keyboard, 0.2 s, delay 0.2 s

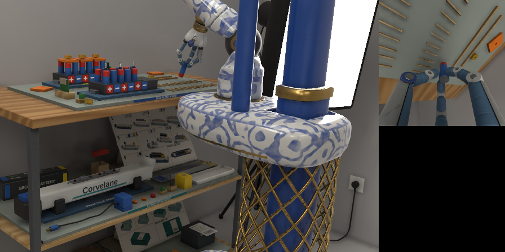R 2 233 1977, -29 92 27, -67 -40 62, 19, tips 0 -15 145, 16 8 146, -17 8 146. Base. Camera 1186, 1 24 97, 100 -5 0

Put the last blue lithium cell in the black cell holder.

> a22 r12 s42 q8 l4 x15
